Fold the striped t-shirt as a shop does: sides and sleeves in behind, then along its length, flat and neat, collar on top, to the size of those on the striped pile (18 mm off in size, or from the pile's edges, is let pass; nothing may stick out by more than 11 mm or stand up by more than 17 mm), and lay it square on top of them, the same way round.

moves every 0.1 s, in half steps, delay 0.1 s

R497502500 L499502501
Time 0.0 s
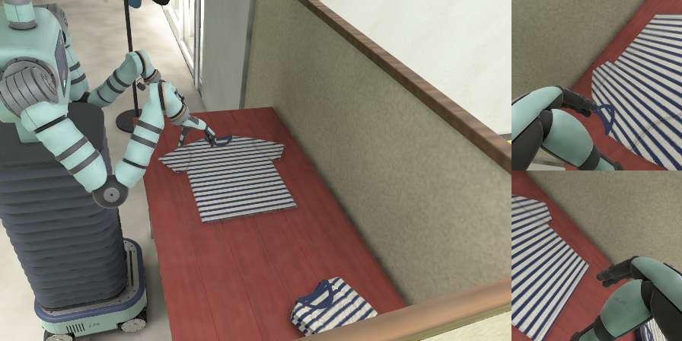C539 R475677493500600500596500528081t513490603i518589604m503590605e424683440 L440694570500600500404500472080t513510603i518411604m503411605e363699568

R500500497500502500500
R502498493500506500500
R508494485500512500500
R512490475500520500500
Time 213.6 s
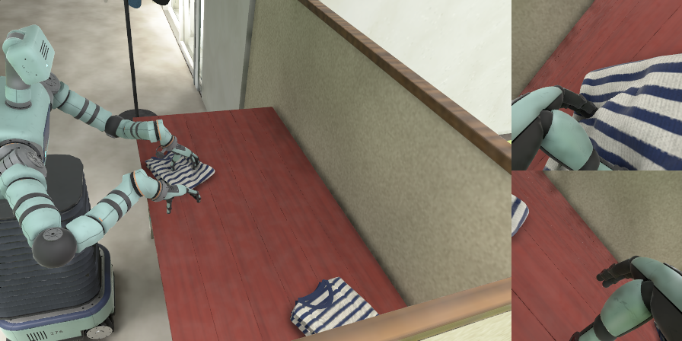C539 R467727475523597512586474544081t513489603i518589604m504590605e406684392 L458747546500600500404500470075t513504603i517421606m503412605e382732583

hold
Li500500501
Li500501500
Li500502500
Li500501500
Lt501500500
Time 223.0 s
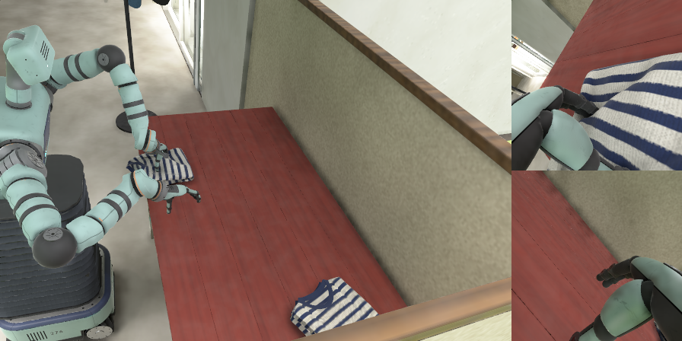C539 R467727475523597512586474544081t513489603i518589604m504590605e406684392 L435747550501600500480500402075t514505603i518422607m503413606e396645557

Lt500499500
hold
Li500501500
Li500500499m500500499
hold
Li500499499
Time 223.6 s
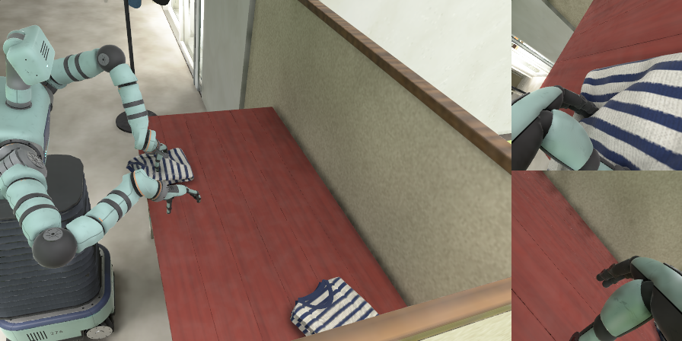C539 R467727475523597512586474544081t513489603i518589604m504590605e406684392 L435747550501600500480500402074t514504603i518422606m503413605e396645557

Li499500500
hold
Li500502501
hold
Li500503501m500500501
R499496501 L497498500
R497482500501500499500e496494501 L497484500500500500500i500502500e495486494
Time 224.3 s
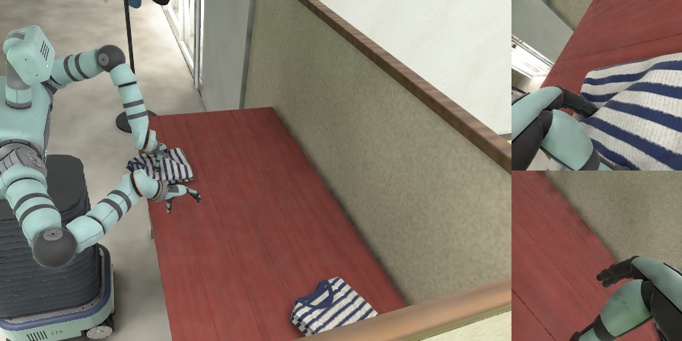C539 R467727475523597512586474544081t513489603i518589604m504590605e406684392 L435747550501600500480500402074t514504603i517422607m503413605e396645557

R496464501e492486500 L497468500i500501500e489470491
R494452500e491478503 L497454500t499501501i500496500e485460492
R494450500e493476504 L496452501t499504502i500491499e486460497
R499458501e494476505 L497460500t499504501i500491498e489464497
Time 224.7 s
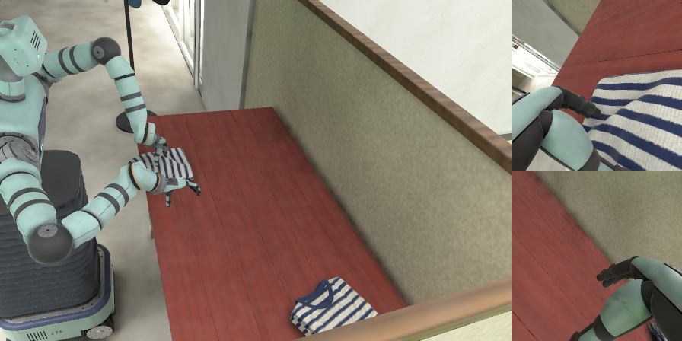C539 R467717475524596512586473543081t513489603i518589604m504590605e405681392 L435738550501600500480500402076t514505603i517420607m503412606e393638555

R500462503e494474505 L499462501t499502500e490466498
R499462501e494474505 L499462501e492466500
R497464500e494476505 L497464500e492470500
R499470501e494480505 L499470501e494474500
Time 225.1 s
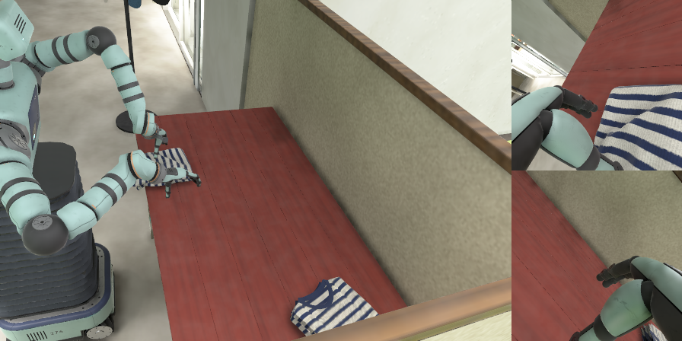C539 R467708475523596512586474544081t513489603i518589604m504590605e403674393 L435729550500600500480500402080t513508604i517413605m503412606e391630555

R500478503e494484508 L499478501e497482500
Re496494507 Le500492503
R499502501 L497504500
L500504500500500500500
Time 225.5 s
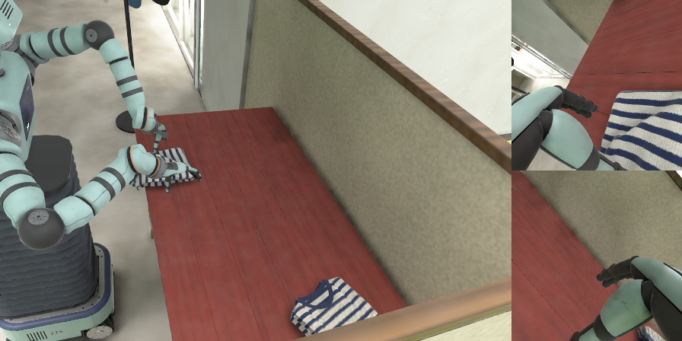C539 R467704475523596512586474544081t513489603i518589604m504590605e402671394 L435725550500600500480500402080t513508604i517413605m503412606e390625555

hold
R497498500
hold
R494500503 L496500504500502500500
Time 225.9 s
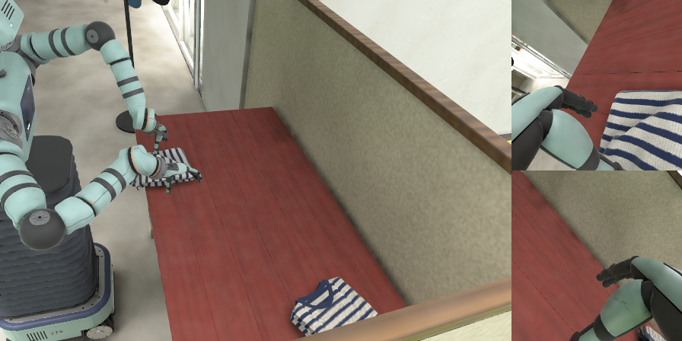C539 R467704475523596512586474544081t513489603i518589604m504590605e402671394 L435725550500600500480500402080t513508604i517413605m503412606e390626555

R493502504 L497500506500506500500e502502514
R490504507 L497500508500512500500e503502530
R485506511 L494500514501518499500e501496527
R478508515 L494498520502524496500
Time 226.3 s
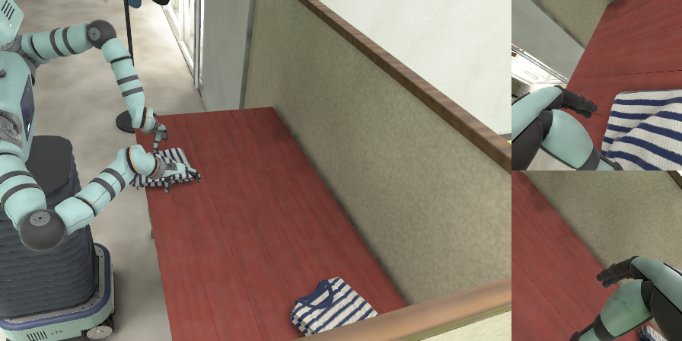C539 R466705476524596512586473544081t513489603i518589604m504590605e402672394 L435725551500600500473500404080t513508604i517413605m503412606e390626558

R474512516 L492498524500528497500
R474512516500502497500 L492498524501530499500
R473514518 L492498524503530497500
R473514518 L492498524503530497500e493490539
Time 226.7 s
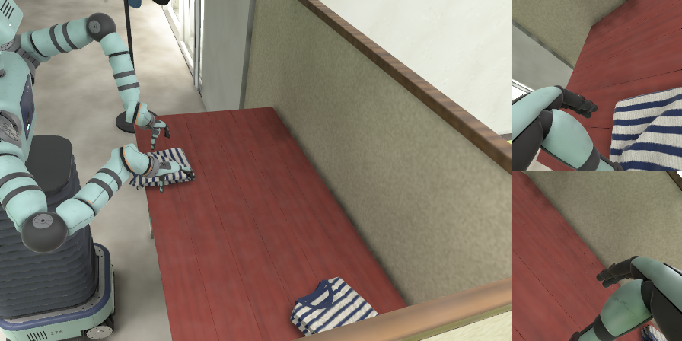C539 R461708479525596512586472543081t513489603i518589604m504590605e402675395 L434725556502600501453502412080t513508604i517413605m503412606e389623564

R475512518501500499500 L492498527501532499500e494500558
R474512519 L492500527501532499500e492504568
R473512518 L492498524501532499500e489508570
R473512518 L492498524501530499500e486512573
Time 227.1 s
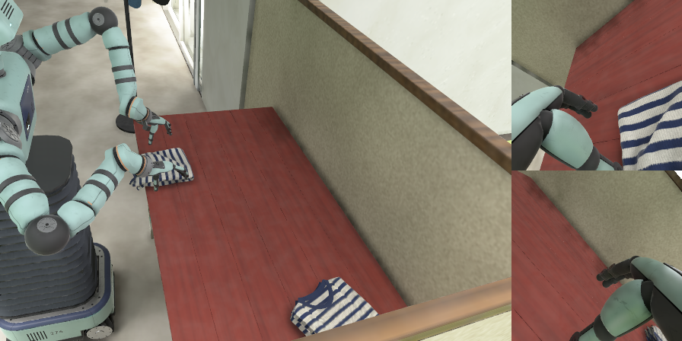C539 R455710483525596513586471543081t513489603i518589604m504590605e402679396 L432724562504600502433504426080t513508604i517413605m503412606e387622575

R474514516500500497500 L492500524501530499500e483520576
R475514518 L492500524503532497500e478516576
R475514518 L492500524502532496500e474518574
R473512518 L492498524500530497500e468522577
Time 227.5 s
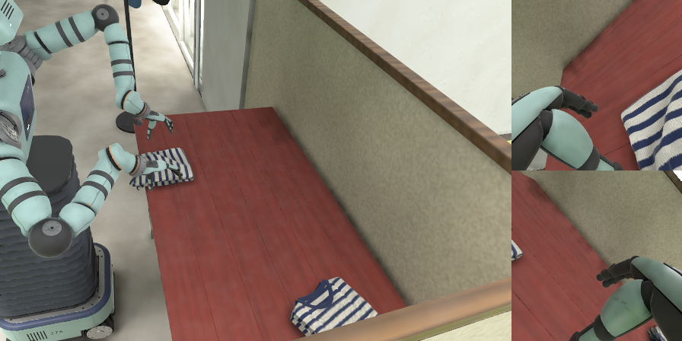C539 R450713487527596513586470542081t513489603i518589604m504590605e402684398 L431724567506600503417506445080t513508604i517413605m503412606e384625592

R474512516501500499500 L492498524501530499500e467526570
R475512515 L494500522501528499500e467528561
R481510512 L494500520501524499500e466524557
R484508509 L494500514501518499500e475516537
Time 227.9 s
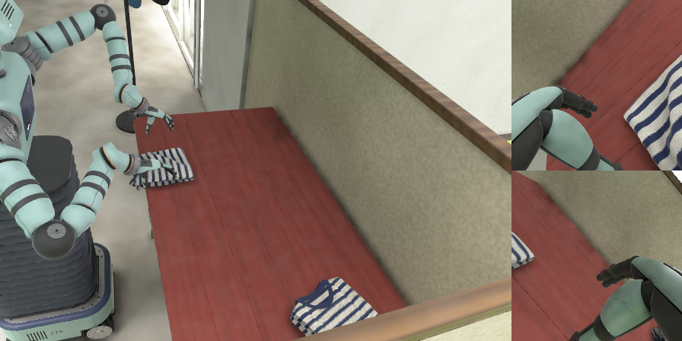C539 R445716490527595514585470542081t513489603i518589604m504590605e402688401 L430723572507600502407508465080t513508604i517413605m503412606e377630607

R489506505 L496500507500510497500
R494504503 L497502503499506499500
L499500501500502500500
hold
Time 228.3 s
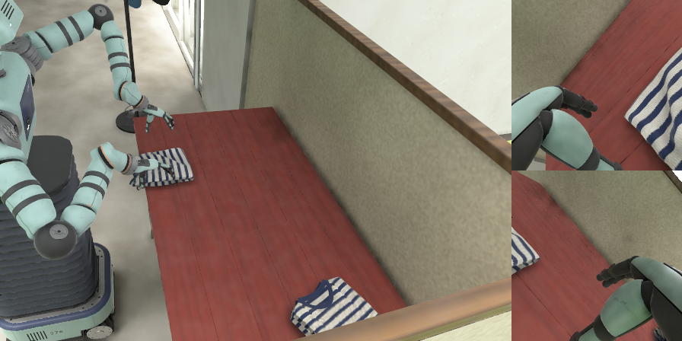C539 R443717492527595514585470542081t513489603i518589604m504590605e402690402 L430723574509600502404509472080t513508604i517413605m503412606e373632613

hold
hold
Re500498500 L499502499e492524518
Le477558543
Le470580550
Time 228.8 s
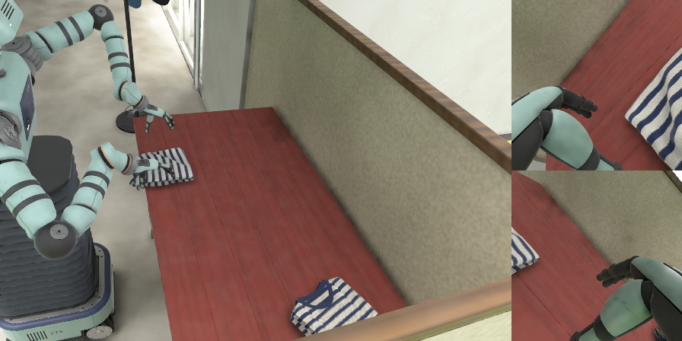C539 R444717491527595514585470542081t513489603i518589604m504590605e402690402 L430723573508600502404509472080t513508604i517413605m503412606e372634614

Le469586543
Le469588534
Le468590527
Le470594517
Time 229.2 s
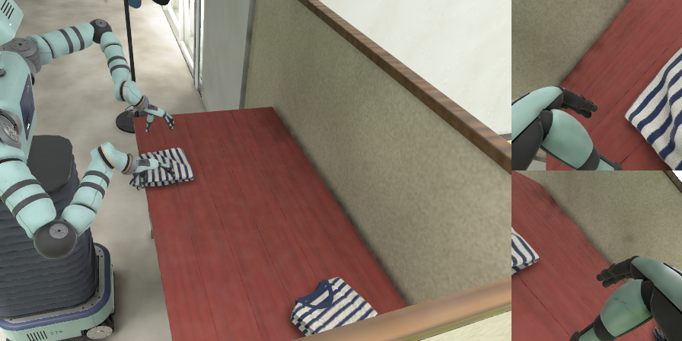C539 R444716492527595513585470542081t513489603i518589604m504590605e402690402 L430723574508600502404508472080t513508604i517413605m503412606e365653624

Le470596509
L499502499e470600500
Le471602489
Le471606478
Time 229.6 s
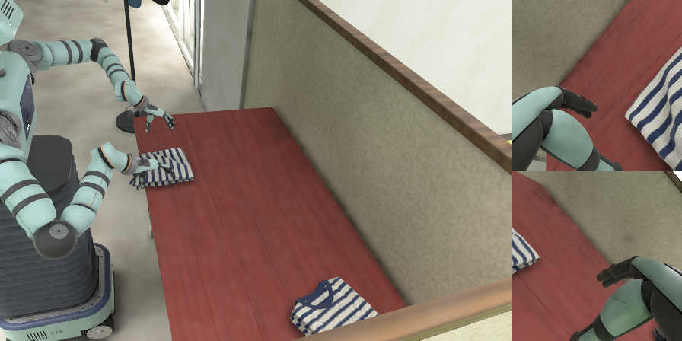C539 R444717492527595513585470542081t513489603i518589604m504590605e402690402 L430723574508600502404508472080t513508604i517413605m503412606e359674626

Le473610465
Le473610451
L500500497e475608436
Le478600424
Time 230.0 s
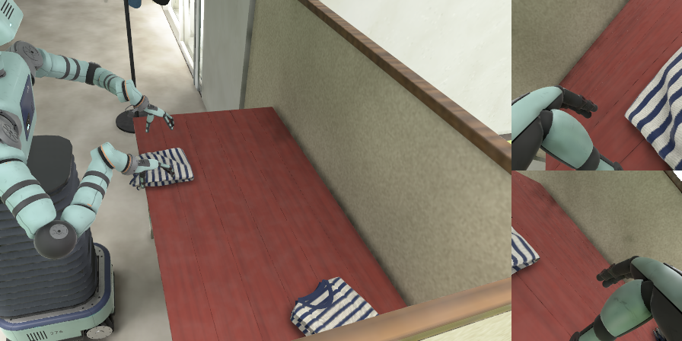C539 R444717492527595514585470542081t513489603i518589604m504590605e402690402 L430723574508600502404508472080t513508604i517413605m503412606e352697619

L499502499e486564444
Le495524477
hold
hold
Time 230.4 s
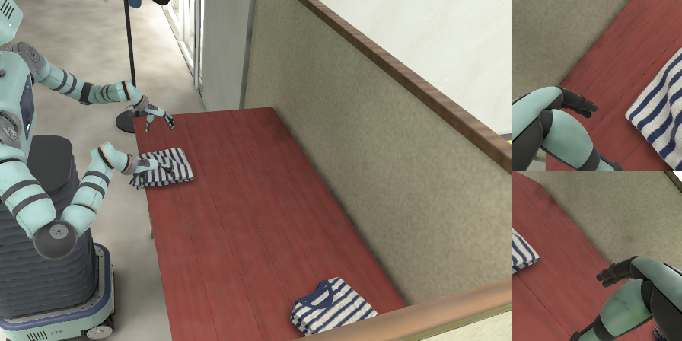C539 R444717492527595514585470542081t513489603i518589604m504590605e402690402 L430723574508600502404508472080t513508604i517413605m503412606e349711608

R493504501500500497500 L493502498500502497500
R487506501503500497500 L484504501500502494500
R479510504506500497500 L472506505499504490500
R473516506506500497500 L463508507498506486500
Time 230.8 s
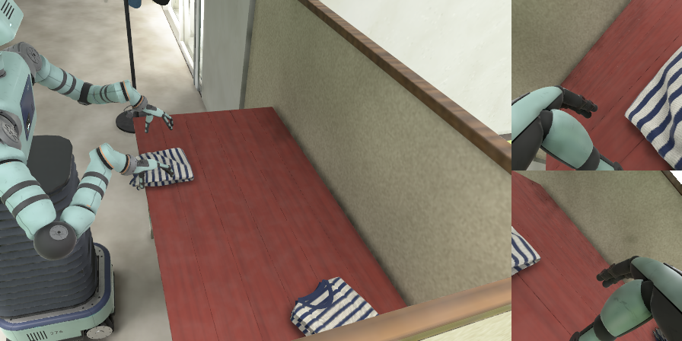C539 R442717492528595514585468542081t513489603i518589604m504590605e401691402 L428723574510599502404510472080t513508604i517413605m503412606e347712608

R469518507507500496500 L459510509499506484500
R467520506507500496500 L456510508498506483500
R466520507507498496500 L453510508498508483500
R466518507509498495500 L453512508498508483500
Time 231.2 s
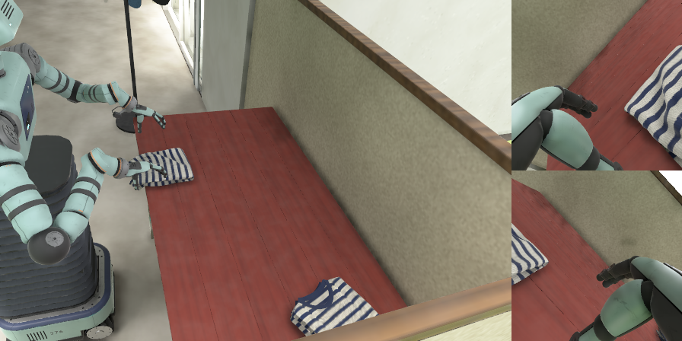C539 R436721493531593519584464540081t513489603i518589604m504590605e396697401 L420725576522598500405522477080t513508604i517413605m503412606e333713614

R467520509509500495500 L454512507498508483500
R467520509507500496500 L454512507499506484500
R467520506507498496500 L454512510499506484500
R467520506507498496500 L454512510498508483500
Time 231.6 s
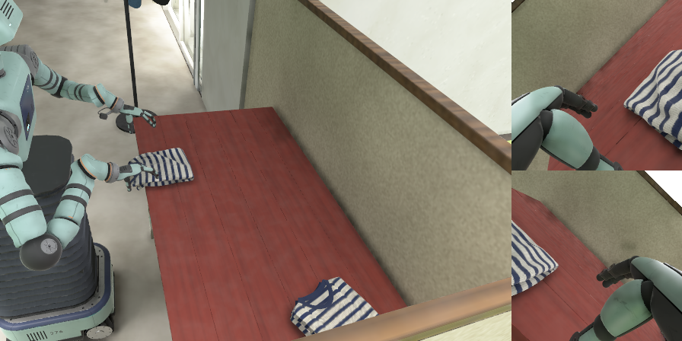C539 R429725496534591525582459539081t513489603i518589604m504590605e390703401 L410727578534594497408533482080t513508604i517413605m503412606e316712618

R469520507507500496500 L457512507498508483500e425476507
R470518506507500496500 L462512506499506484500e435478504
R479514504504500496500 L472508505499504490500e452486498
R489510502 L481506504500502494500e470492498
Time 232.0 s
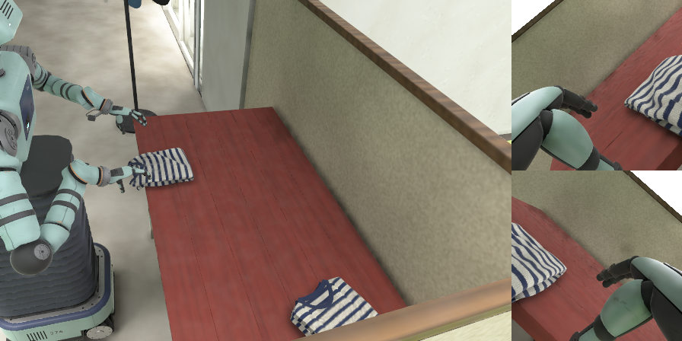C539 R422728497537588530581454537081t513489603i518589604m504590605e383708401 L401729579546589494412545486080t513508604i517413605m503412606e299707620

R496506501 L492504500500502497500
hold
L500502500
hold
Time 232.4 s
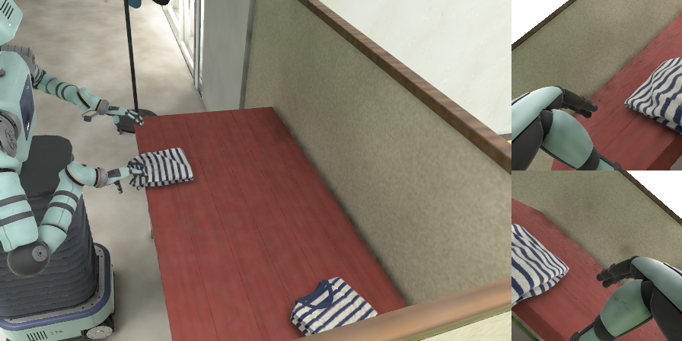C539 R421729498537587531580453536081t513489603i518589604m504590605e382709401 L399729580548587493413547488080t513508604i517413605m503412606e295706620

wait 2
L499504501
hold
L500502500
hold
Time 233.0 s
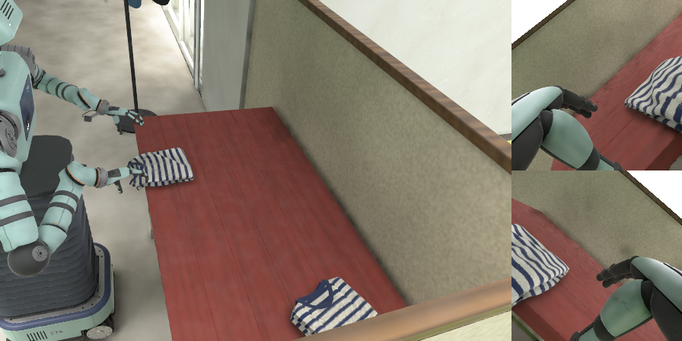C539 R421729498537587531580453536081t513489603i518589604m504590605e382709401 L399730580548587493413547488080t513508604i517413605m503412606e295706620

hold
B499500500
B490500500
R499502499501500499500 B475500500
B463500500
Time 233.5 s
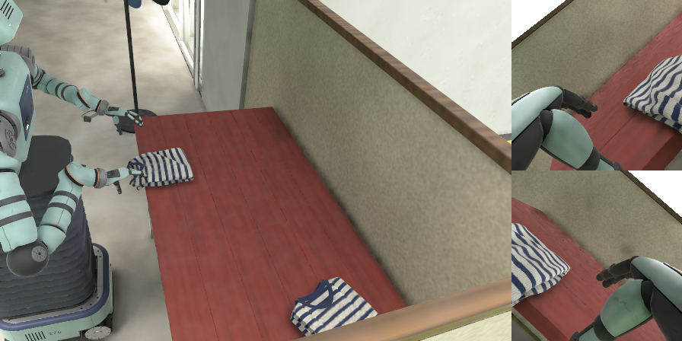C539 R419730497537588531581453536081t513489603i518589604m504590605e380709401 L398730580547588493412546488080t513508604i517413605m503412606e293706619

B459500500
B464500500
B479500500
hold
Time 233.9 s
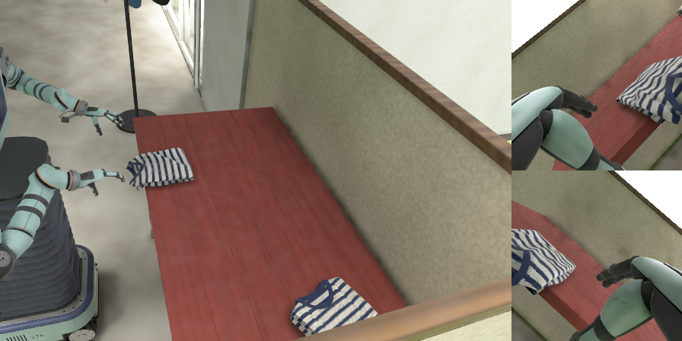C539 R401729492538587532580452536081t513489603i518589604m504590605e364709396 L379729574549587493413548488080t513508604i517413605m503412606e277706614

L513508505
hold
hold
hold
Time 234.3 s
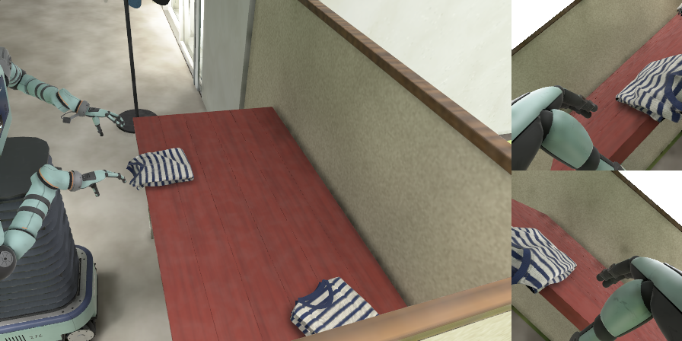C539 R403730492537587531580453536081t513489603i518589604m504590605e363709395 L381730575548588493412547488080t513508604i517413605m503412606e276706614

hold
hold
hold
hold
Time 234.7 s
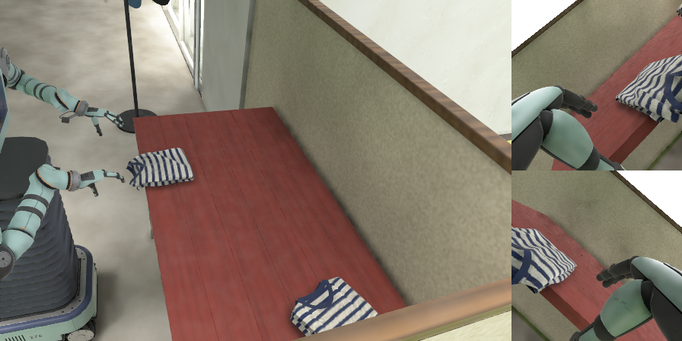C539 R402730492538587531580452536081t513489603i518589604m504590605e363709395 L381730575548587493413547488080t513508604i517413605m503412606e276706614

hold
R499504501501500499500t500506501i500491501m500494500 L500504497500500497500t500492501i500505501m500505500
R498508504503500494500t500512501i500486501m500489500 L500508494500500494500i500510501m500510500
R498512507506498492500t500513501m500488500 L502512490499502490500i500509500m500511500
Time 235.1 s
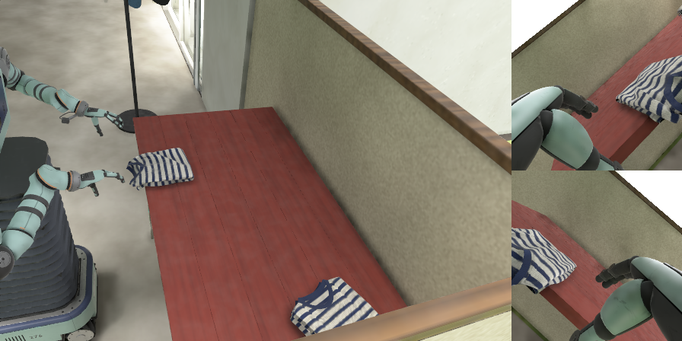C539 R402730492539587532580451536080t513492604i517583605m504586605e363709395 L381730574549587493413548488075t513504605i517417606m503415606e276706614

R498516510509498489500i500496500m500494500 L503516486500502486500t500496500m500504500
R497522514510498485500t500505499i500498500m500495500 L503522483499502482500t500496500i501501498m500504500
R497524517512496483500t500495499i500497500m500499500 L503524480498502477500i501498499
R498526518513496482500t500501500i500494500m500495500 L505526479499502476500t500499500m500500499
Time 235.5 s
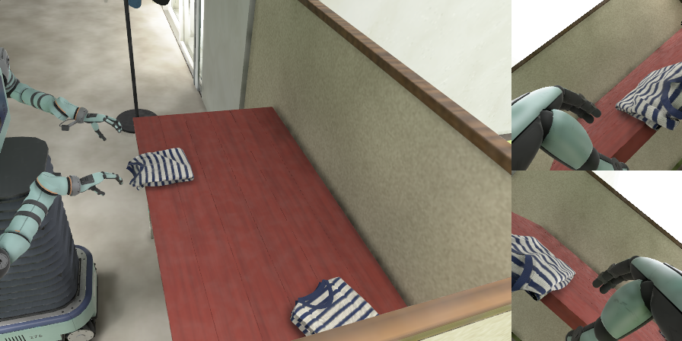C539 R402733496546580538574441533059t513504605i517575605m504576605e359712396 L382733571559580492419558489061t513498605i518425606m503424606e272712607

R498528518515498481500t500499500i501500500m499500500 L506526478501502477500t500495500i500502500m500501499
R498526518515498481500t500505500i500499500m500499500e483518514 L506526478498504477500t500501500i500499500
R497526517512496481500t500499499i500503500 L505526479499504476500t500496500i500502500m500503500
R498528518512496481500i500501500m500499500 L505526479499502476500t500500499i500501500m500501501
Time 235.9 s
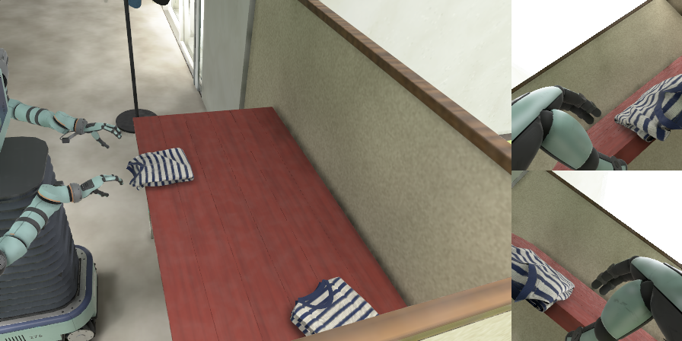C539 R402739500556568547563428528057t513504605i518572605m503575605e355716399 L384738566572568490431572490059t513496605i518424606m504425605e266721590

R498528518513496482500t500503500i500498500m500497500 L506528478498502477500t500498500i500501500
R498526518513496482500t500502500i500501500m500499500 L506528478499504479500t500501500i500501500
R498526518513498482500m500501500 L506528478501504477500
R499526520512498481500m500501500 L506528478499504476500
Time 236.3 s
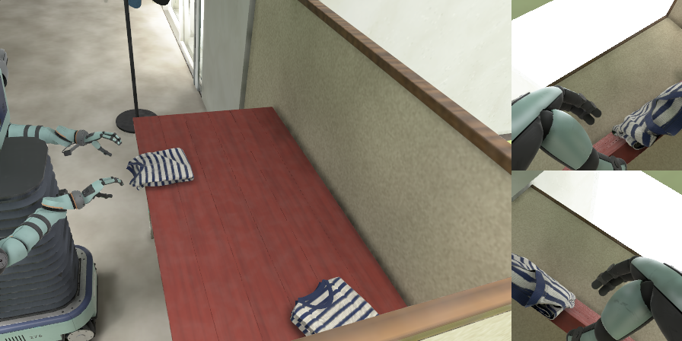C539 R402744504563554555552417522056t513505605i518573605m504573605e352721404 L386744561583555488444582491057t513495605i518426606m504426606e265729561

R499526520512496481500 L506526478498504477500
R498526518513496482500 L506526478498502477500e534506463
R498528518513496482500 L508526479498502477500e532508484
R499524517510498485500 L508522482499502482500e527508497
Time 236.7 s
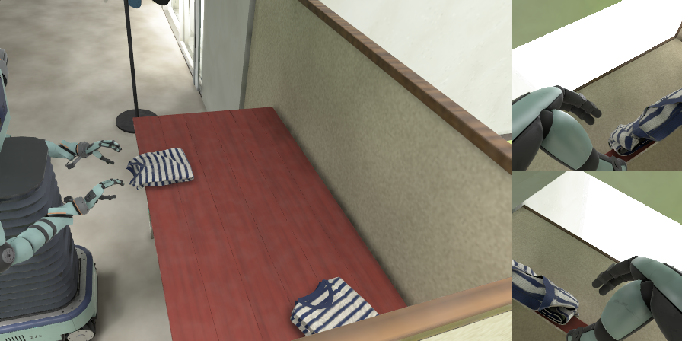C539 R402749509569539562538409514057t513505605i518574605m504574605e352725411 L387749556591539485460591491057t513495605i518426606m504426606e272730545

R500520514509498489500 L505518485501502483500e523508504
R498514510506498492500 L502514490500502489500e517506506
R498508504503498494500 L502508493500502494500e510504507
R499504501 L500504497e503502506
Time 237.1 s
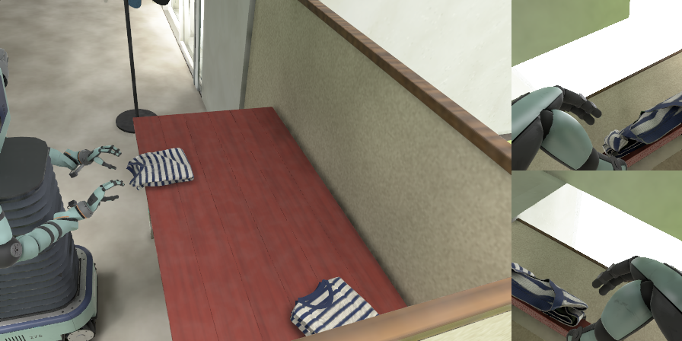C539 R402752512570529565530405509057t513505605i518574605m504574605e353728418 L389752553595529484470595491057t513495605i518426606m504426606e277732544

Le500500503
L500502500500500500500
hold
R500502500
R503502500 L503502500
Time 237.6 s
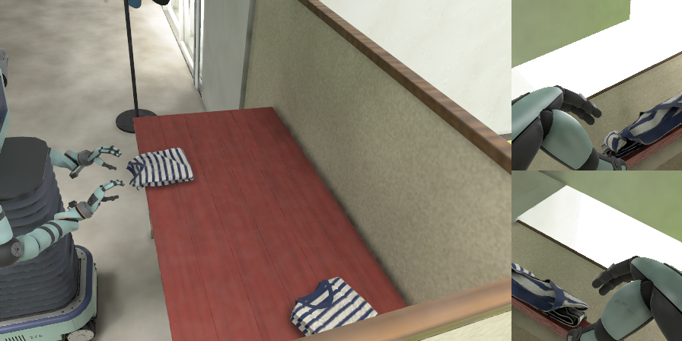C539 R402753512570528565530405509057t513505605i518574605m504574605e353728418 L389752553595528484471595491057t513495605i518426606m504426606e278732545

R506502503 L507502502e502502511
R511500506501502499500 L513502502e508504517
R517500509 L518502502e512506516
R518500510500500500500 L523500504e518506516
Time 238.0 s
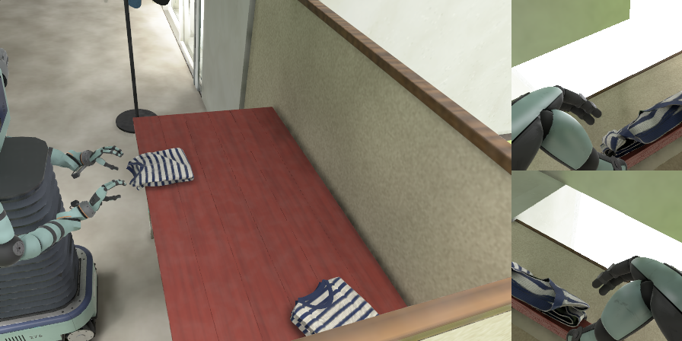C539 R404752513571527565529405508057t513505605i518574605m504574605e353728419 L391753553595528484471595491057t513495605i518426606m504426606e279733547

R521498511 L525500504e521506516
R521496511 L525500504e521504513
R519496512 L523502504e521504513
R519494512 L523500504
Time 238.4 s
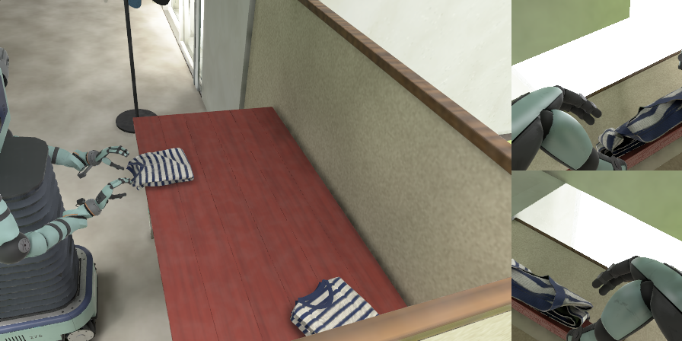C539 R409752515571528565529405508057t513505605i518574605m504574605e356728422 L397752554595528484471595491057t513495605i518426606m504426606e283734551

R518494510 L523498504
R518492510 L520498503
R518490510 L518496505
R515488508 L517488503
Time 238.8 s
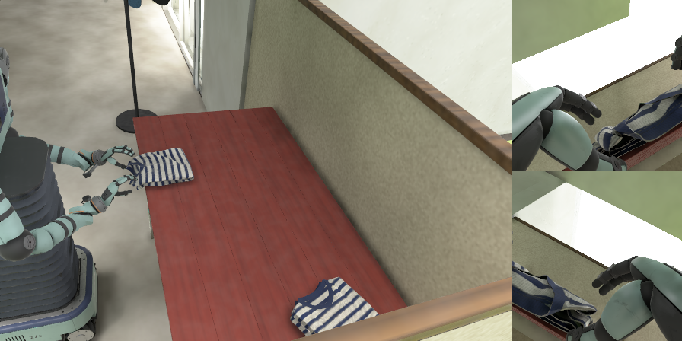C539 R413750518571528565529405509057t513505605i518574605m504574605e359727424 L402752555595528484470595491057t513495605i518426606m504426606e288734552

R514484506 L514482503
R510482505 L510478502
R504482502 L504478502
R501480501 L501480501
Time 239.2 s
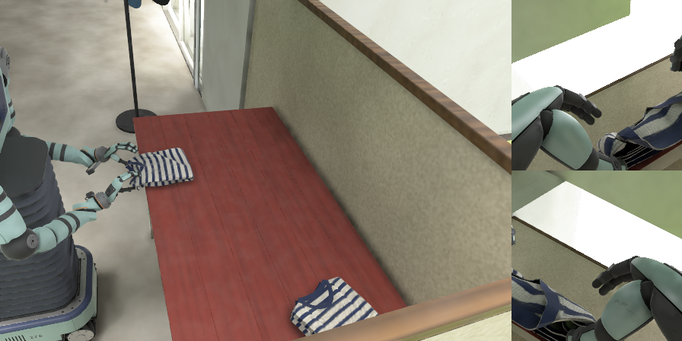C539 R416746519571528565529405509057t513505605i518574605m504574605e361726424 L405747555595528484470595491057t513495605i518426606m504426606e290735553

R500482500 L500482500
R500486500 L499486499
R500492500 L499492499
hold
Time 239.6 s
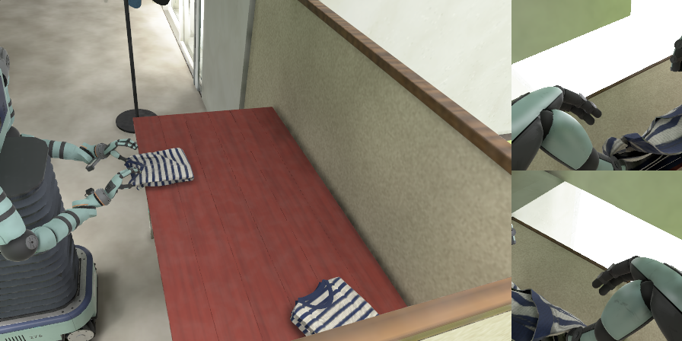C539 R416742519571528565530405509057t513505605i518574605m504574605e362726423 L405743555595528484470595491057t513495605i518426606m504426606e289735554

L499500501
hold
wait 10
Rt500502500i500498500m500498500 L500502500t500498500i500501500m500502500
R500502500t500508500i500492500m500492500 Lt500493500i500506500m500508500
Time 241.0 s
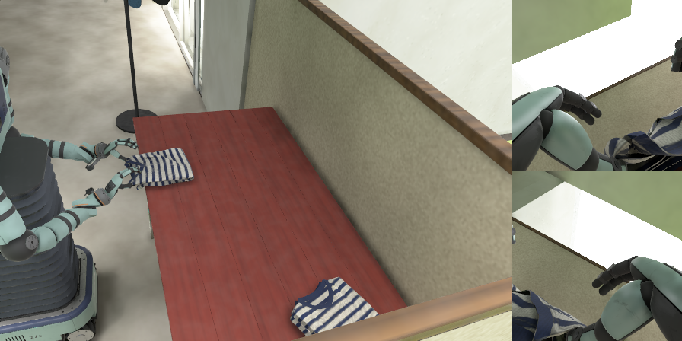C539 R417742519571528565529405509057t513505604i518574605m504574605e362726423 L405743556595528484470595491057t513495605i518426606m504426606e288735554

R503502500t500512500i500488500m500488500 L501502501t500489500i500511500m500512500
R504502502t500507500i500492500m500492500 L503502503t500489500i500511500m500511500
R503504503t500504500i500498500m500499500 L503504503t500496500i500504500m500506500
R501504501t499500500i500498500m500498500 L503504503t500497500i500504500
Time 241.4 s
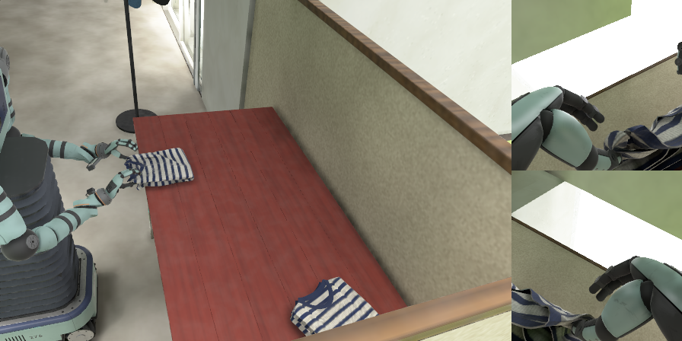C539 R417742520571528565529405509037t513514605i518564605m504564605e362725423 L406743556595528484470595491035t513485605i518437606m504438606e289735554

R503504500t500503500i500497500m500497500 L504502502t500500499m500501499
R504504502t500502500i500498500m500499500 L503502500t500495499i500506499m500503499
R504504502t500507499i500495499m500498499 L501502501t500499500i500502500m500501500
R504504502t500501500i500499500m500499500 L503502503t500496500i500503499m500502500
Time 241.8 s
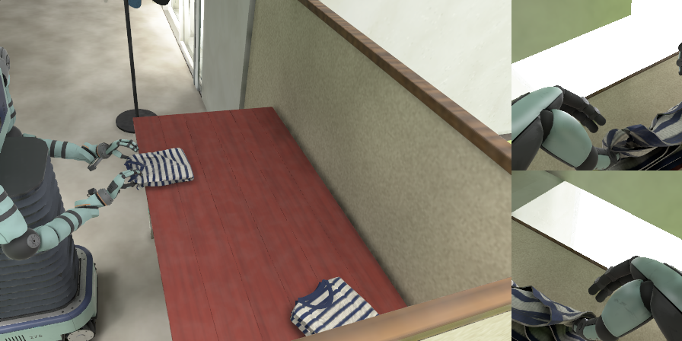C539 R418743520571528565529405508033t513516605i518562605m504562605e363725424 L407744556595528484470595491029t513482604i518441605m504440605e290735554

Rt500504500i500497500m500498500 Lt500500501i500498500m500499500
Rt500499500i500501500m500499500 L501502501
Ri500501500 Lt500501500
R500502500
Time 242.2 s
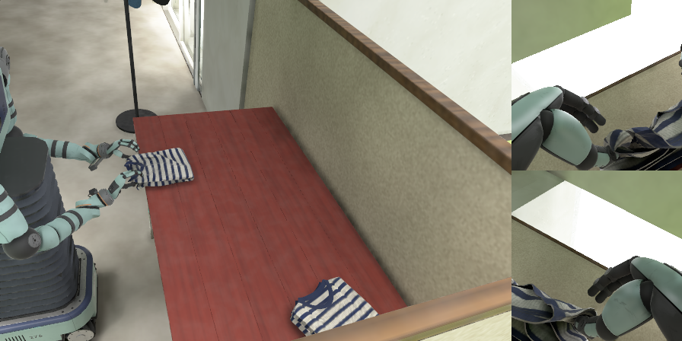C539 R419743520571528565529405509028t513519604i518559605m504560605e363725424 L407744557595528484470595491029t513482605i518440605m504440605e291735555

L497502500
hold
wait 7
R497504500t500505500i500495500m500496500 L495508491t500495500i500505500m500505500
R496508498 L492512486
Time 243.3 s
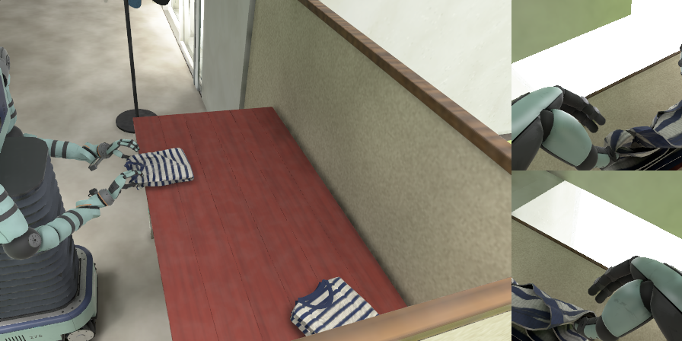C539 R419743520571528565529405509030t513518604i518560605m504560605e363725425 L407744557595528484470595491030t513482604i518440605m504440605e291735555

R494508497i500495500m500495500 L492512488t500495500i500505500m500505500
R496508498t500504500i500495500m500495500 L495510494500502500500t500496500i500505500m500505500
R497510500499500501500t500504500i500495500m500495500 L497508497t500496500i500505500m500505500
R496510501i500495500m500495500 L499506499t500496500i500505500m500505500
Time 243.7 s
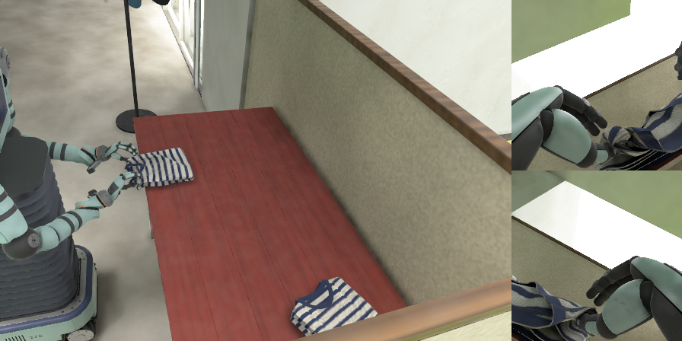C539 R418744520571528565529405508019t513523604i518554605m504555605e363726425 L406746555595528483470595491018t513477604i518446605m504446605e290735553

Rt500504500i500495500m500495500 Lt500496500i500505500m500505500
Rt500504500i500495500m500495500 Lt500496500i500505500m500505500
R499502499t500504500i500495500m500495500 Lt500496500i500506500m500505500
Rt500504500i500494500m500495500 Lt500495500i500506500m500505500
